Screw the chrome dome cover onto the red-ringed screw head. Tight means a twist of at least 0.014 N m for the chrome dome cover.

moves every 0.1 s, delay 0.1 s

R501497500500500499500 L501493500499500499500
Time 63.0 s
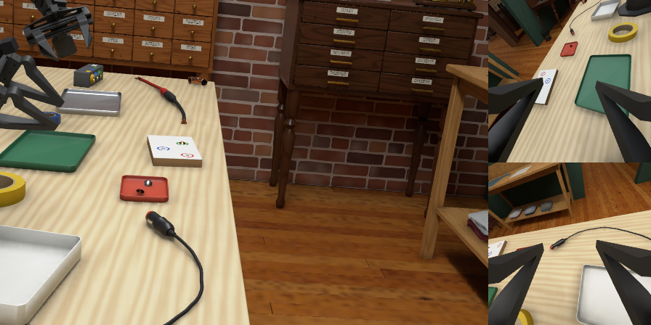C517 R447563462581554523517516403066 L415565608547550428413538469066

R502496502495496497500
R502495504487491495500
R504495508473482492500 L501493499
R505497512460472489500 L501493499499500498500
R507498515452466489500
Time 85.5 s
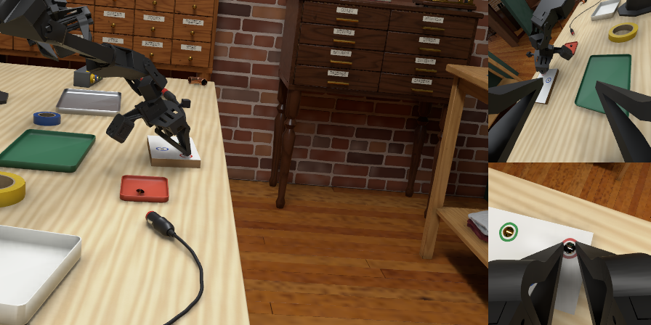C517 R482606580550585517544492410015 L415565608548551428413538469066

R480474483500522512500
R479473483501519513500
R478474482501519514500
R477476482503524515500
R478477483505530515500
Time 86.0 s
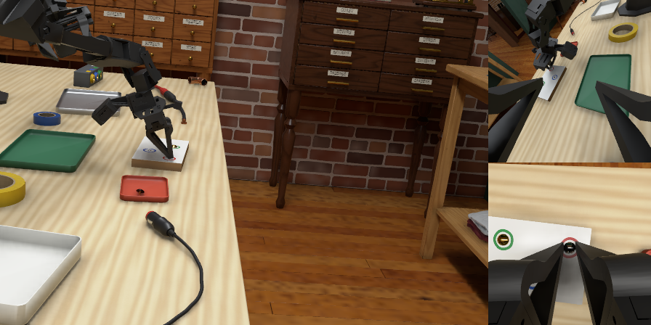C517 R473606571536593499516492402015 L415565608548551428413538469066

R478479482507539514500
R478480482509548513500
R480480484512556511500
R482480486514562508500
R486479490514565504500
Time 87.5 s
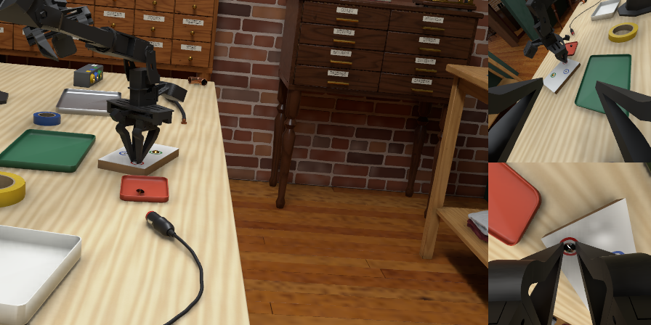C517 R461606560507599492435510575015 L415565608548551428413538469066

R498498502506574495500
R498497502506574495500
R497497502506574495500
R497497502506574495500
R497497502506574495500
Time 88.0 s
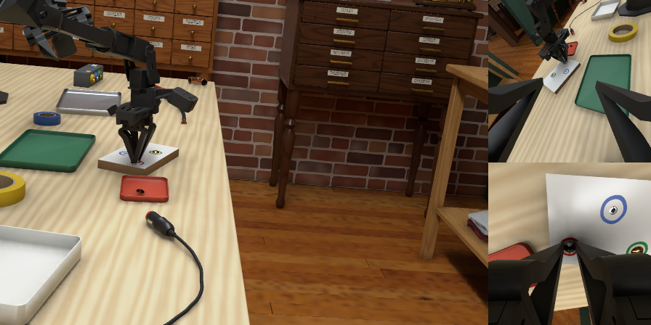C517 R461607560506599492524506597014 L415565608548551428413538469066

R498497502506574495500
R498497502505573495500
R498497502505573495500
R498497502505571495500
R498496503505560496500
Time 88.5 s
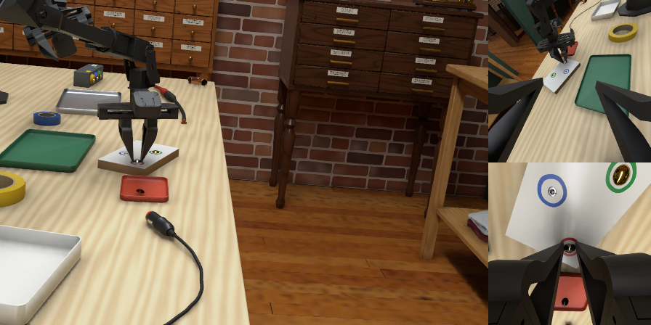C517 R461606560506600492596496527015 L415565608548551428413538469066

R498495503504545497500
R499490504504526497500
R500485505504512498510
R500483505
hold
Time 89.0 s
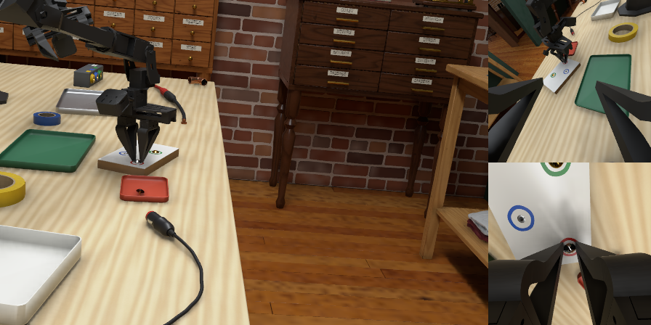C517 R461606560506600492594492467023 L415565608548551428413538469066

hold
hold
hold
hold
R502479504505483500500
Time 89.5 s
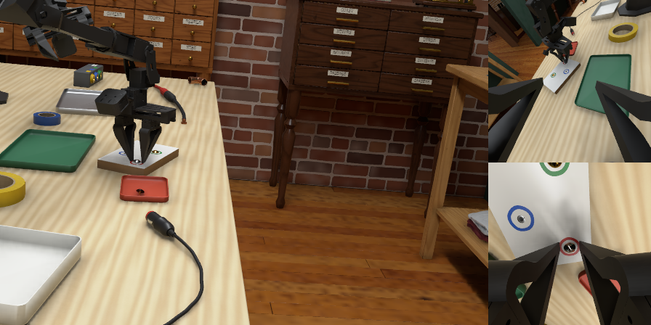C517 R460606560506600492594492467025 L415565608548551428413538469066

R502475503506465502500
R503473502505446502500
R503473502503437501500
R503473503503431500500
R503475503502429500500
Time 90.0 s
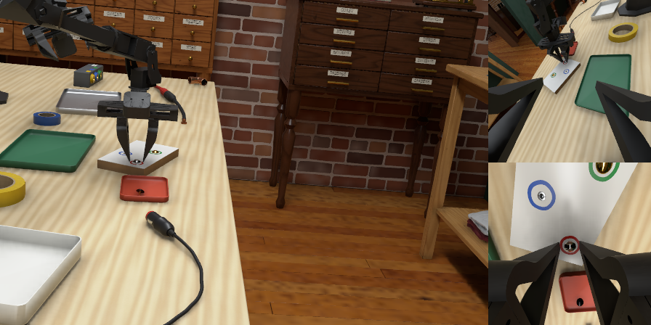C517 R460606560503600495593499536025 L415565608548551428413538469066

R503475503502428500500
R503475503502428499500
R503475504502428499500
R503474504502428499500
R503475504502428499500
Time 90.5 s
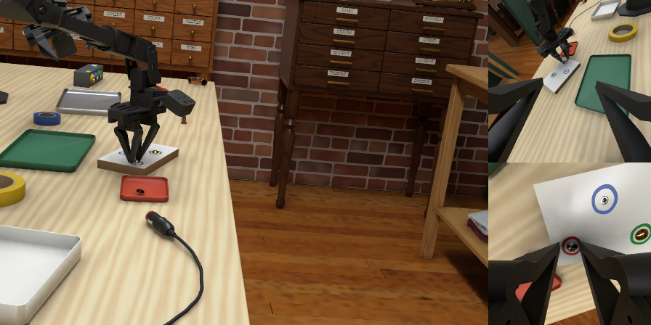C517 R460606560503600495517504598025 L415565608548551428413538469066

R503475504502428499500
R502475505502428499500
R503475505501428499500
R502475505501428499500
R502475505501428499500
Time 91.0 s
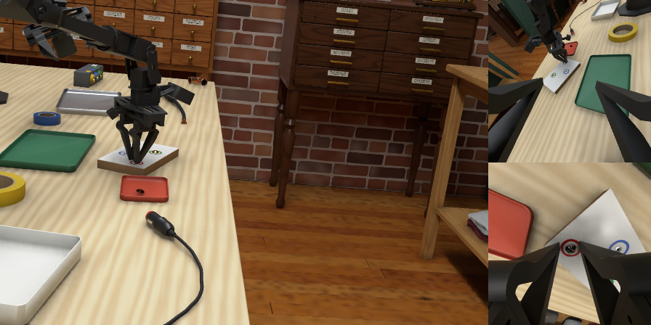C517 R460606560503600495431505572025 L415565608548551428413538469066

R503475505502428499500
R503475505502428499500
R503475505502428499500
R503475505502428499500
R503475505502428499500
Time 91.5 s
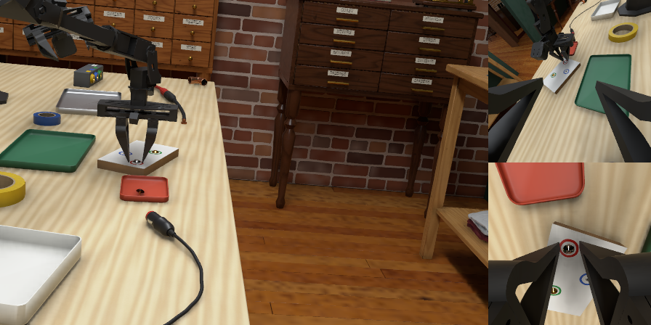C517 R460606560503600495406501467025 L415565608548550428413538469066

R503476505501428499500
R503475505501428499500
R503475504501428499500
R503475504501428499500
R502475504502428499500
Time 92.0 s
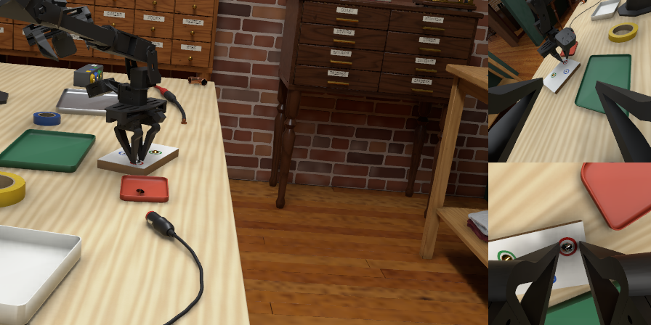C517 R460606560503600495480496402025 L415565608548550428413538469066

R502475504502428500500
R502477504501429500500
R502489503500437501500
R501501501499448502500
R500504501499466501500
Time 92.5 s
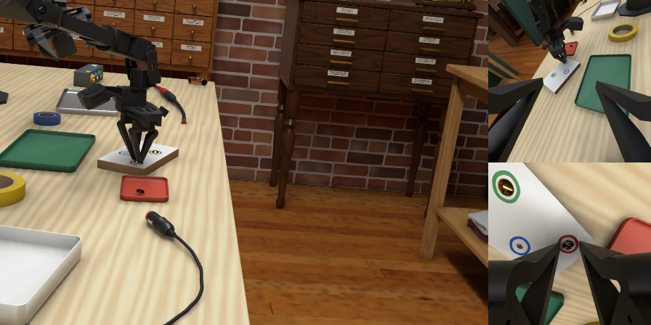C517 R460606560503600495568495427025 L415565608548550428413538469066

hold
R500500501
R500497502501498499496
hold
R500496501501499499496
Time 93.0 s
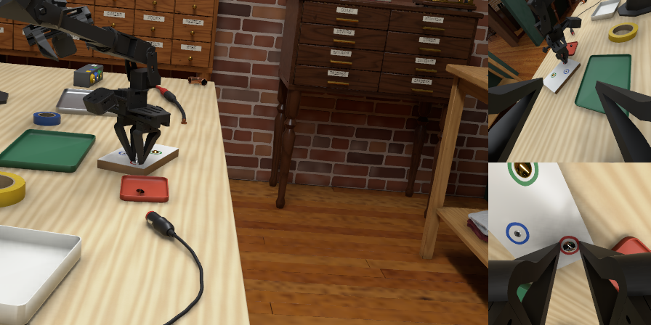C517 R460607560503600496578495438020 L415565608548550428413538469066

R501496500501499499496
hold
R502496500500500499496
hold
R501496500501500500497
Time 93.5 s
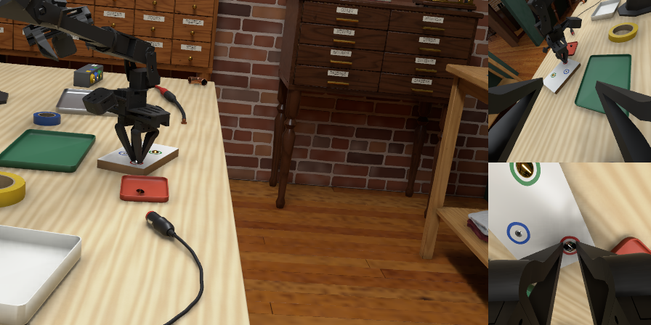C517 R460607560503600496578495438016 L415565608548550428413538469066

hold
hold
R500496500501513499500
R500496500501528498500
R500496500502547498500
R501496500503561497500
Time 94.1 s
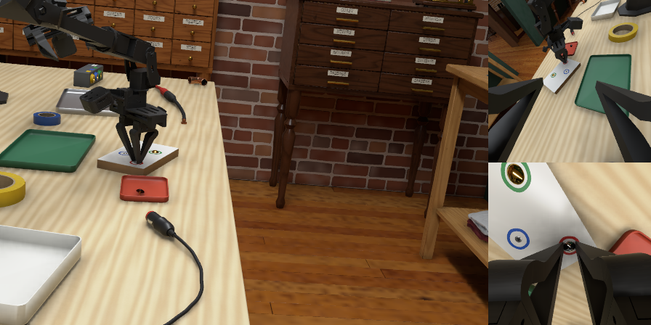C517 R460607560503600496566495425015 L415565608548550428413538469066

R501496500503569497500
R502496500503573496500
R502496500503574496500
R502497500503575496500
R502496500503575497500
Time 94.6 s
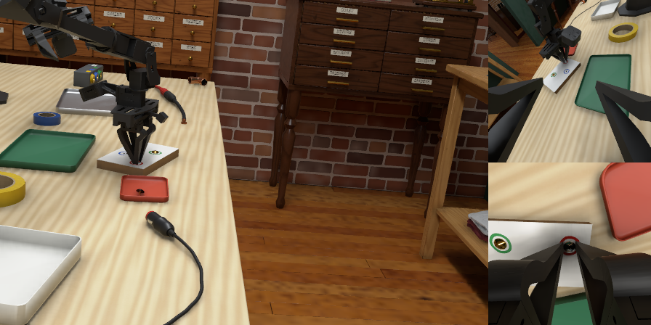C517 R460607560503600496463497407015 L415565608548550428413538469066

R501496500503575497500
R501496500503575497500
R500496500503575497500
R500496501503575497500
R500496501503575497500
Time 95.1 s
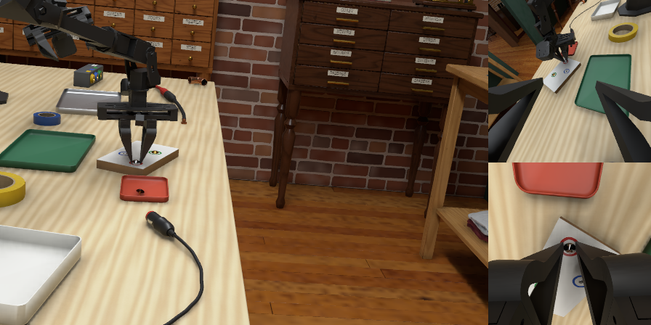C517 R460607560503600496401503488015 L415565608548550428413538469066

R500496501503574497500
R500496501503574497500
R500496501503574497500
R500496501503575497500
R500496501503575497500
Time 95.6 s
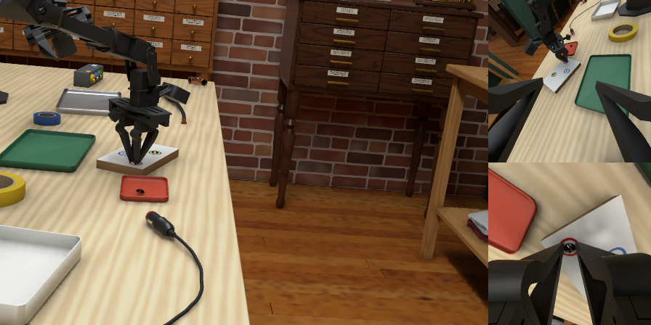C517 R460607560503600495433506574015 L415565608548550428413538469066

R500496501503575497500
R500496501503575496500
R500496502503575496500
R500496502503574496500
R500496501503574496500
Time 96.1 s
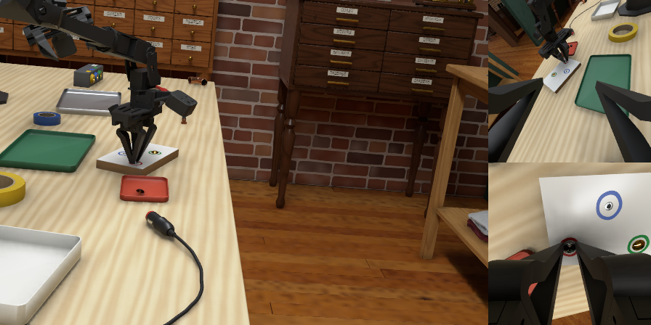C517 R460607560503600495544503590015 L415565608548550428413538469066

R501496502503574496500
R501496502504574496500
R501496502504574496500
R501496502504572496500
R501496502503560497500
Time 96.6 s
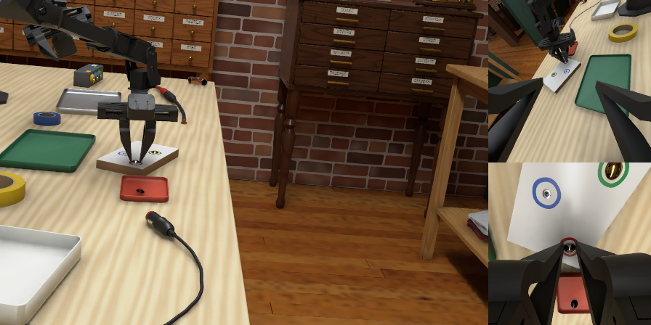C517 R460607560503600495600497505015 L415565608548550428413538469066

R501495503503545497500
R501489503503527498500
R502483504504514497509
R502482504
hold
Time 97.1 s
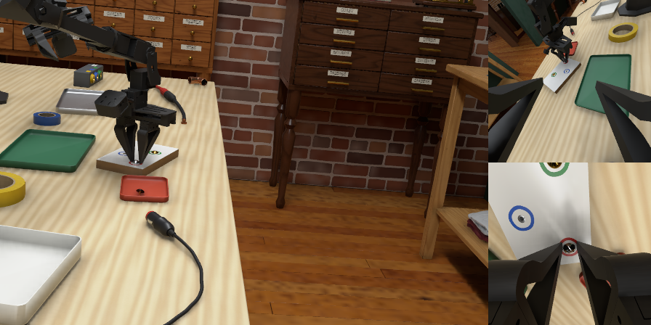C517 R460607560503600495593495465024 L415565608548550428413538469066

R501482505
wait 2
R500478504504500498500
R499475503505497498500
R499474502504481498500
R500474503503462499500
R501474505503445499500
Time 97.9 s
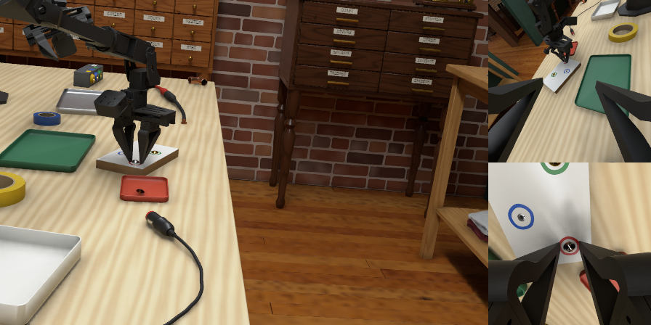C517 R459607559503600495596496474024 L415565608548550428413538469066

R501475505502435499500
R501475505502430499500
R501475505502428499500
R501475505502427499500
R501475506502427499500
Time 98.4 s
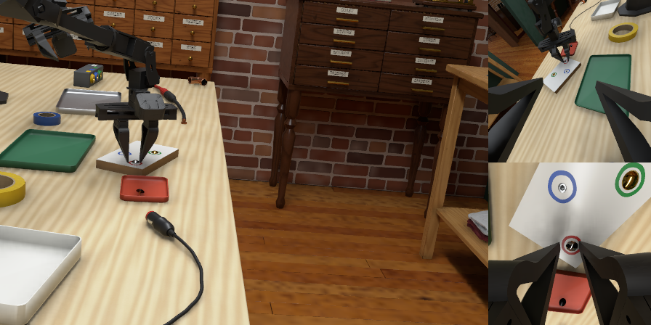C517 R459606559503600495578501562024 L415565608548550428413538469066

R502475506502428499500
R502475506502428499500
R502475505502428499500
R502475506502428499500
R502475506502427499500
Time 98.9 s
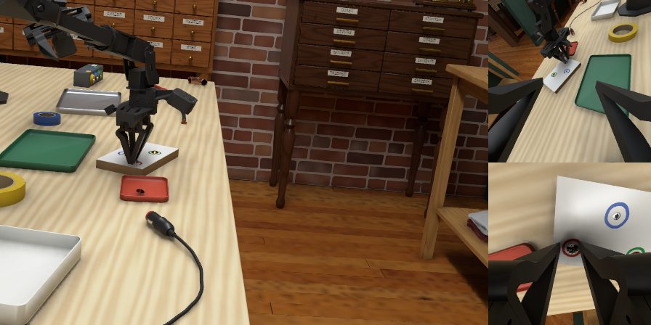C517 R459606559503600495486505599024 L415565608548550428413538469066

R502475506502427499500
R502475506502427499500
R502475506502428499500
R502475506502428499500
R502474506502428499500
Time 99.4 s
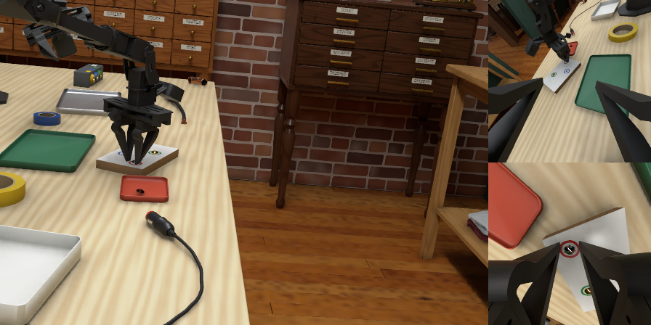C517 R459606559503600495412505547024 L415565608548550428413538469066

R502475506502427499500
R502475505502427499500
R502475505502428499500
R501475505502428499500
R501475505502428499500
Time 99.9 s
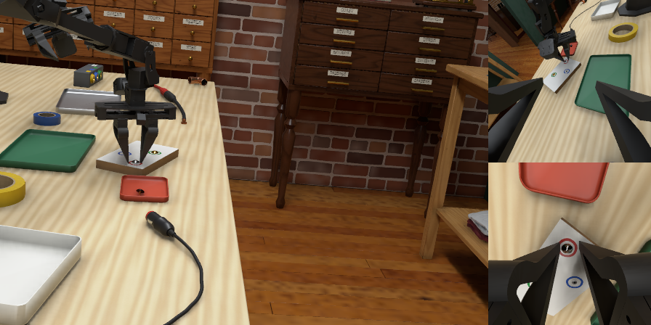C517 R459606559503600495420500440024 L415565608548550428413538469066

R502475505501427499500
R502475505501427499500
R502475505501428499500
R502475506501428500500
R502477506501429500500
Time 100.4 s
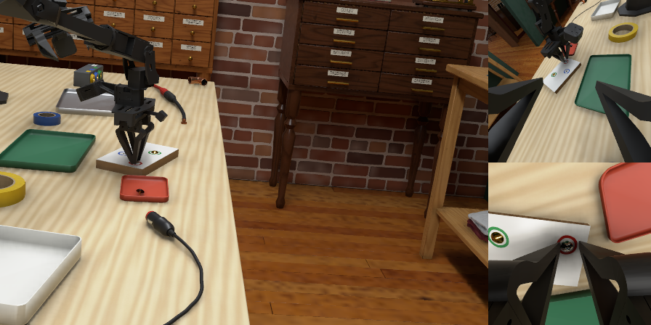C517 R459606559503600495501495400024 L415565608548550428413538469066

R502489504501437501500
R501503502500448502500
R501506502500467501500
R501505501499483501500
R501500501500494500500
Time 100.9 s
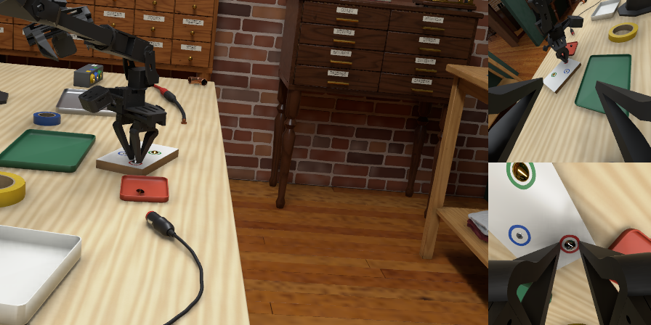C517 R459607559503600496576495436024 L415565608548550428413538469066

R501497501500498500496
hold
R502497501500500499496
hold
R502497502501500499496
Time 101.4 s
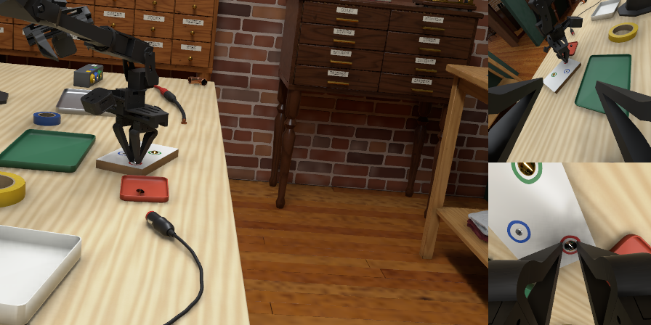C517 R459607559503600496578495438017 L415565608548550428413538469066

hold
hold
R502497502501513499500
R502497501502528498500
R502497501502548498500
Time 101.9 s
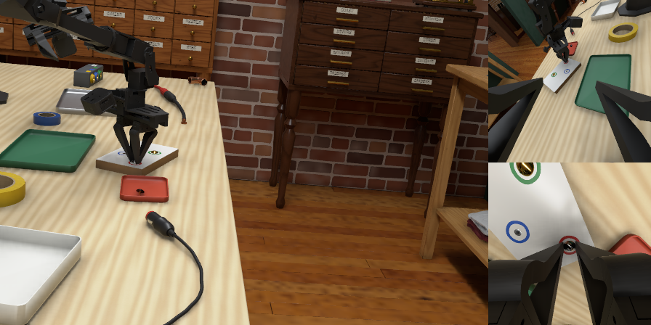C517 R459607559503600495577495436015 L415565608548550428413538469066

R502497501503561497500
R503497500503570497500
R503497500503573496500
R503497500503575496500
R503497500503575496500
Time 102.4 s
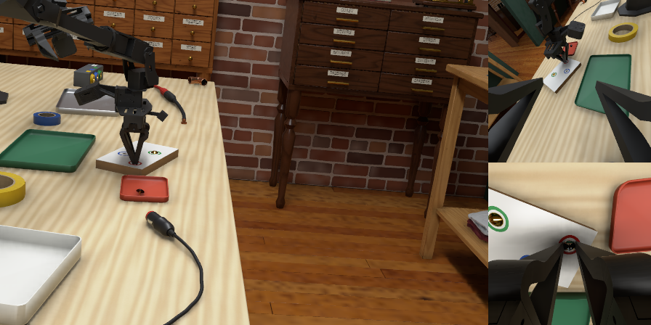C517 R459607559503600496494496400015 L415565608548550428413538469066

R503497500503575496500
R503497500503575497500
R502497500503575497500
R501497500503575497500
R501497501503575497500
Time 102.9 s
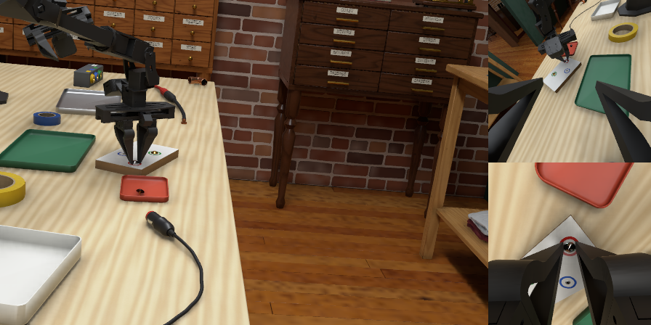C517 R459607559503600496415501448015 L415565608548550428413538469066

R501497501503575497500
R501497501503574497500
R501497501503574497500
R500497502503575497500
R500497502503575497500
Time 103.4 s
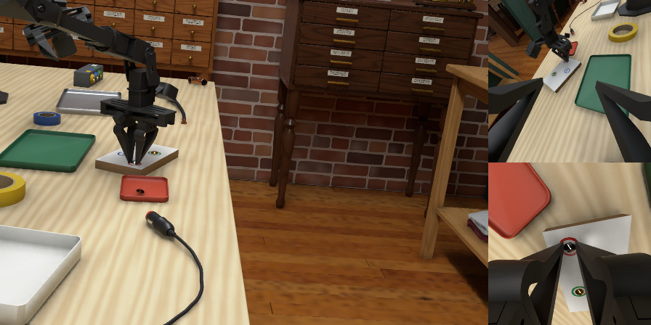C517 R460607559503600496419505558015 L415565608548550428413538469066

R500497502503575497500
R500496502503575497500
R500496502503575497500
R500496502503575496500
R501496502503574496500
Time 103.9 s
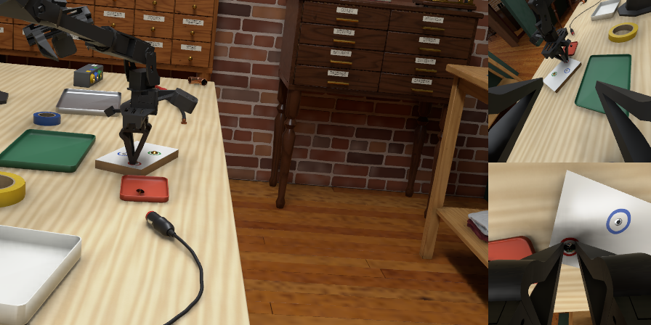C517 R459607559503600495503505600015 L415565608548550428413538469066

R501496502504574496500
R501496503504574496500
R501496503504574496500
R501496503504574496500
R501496503504572496500
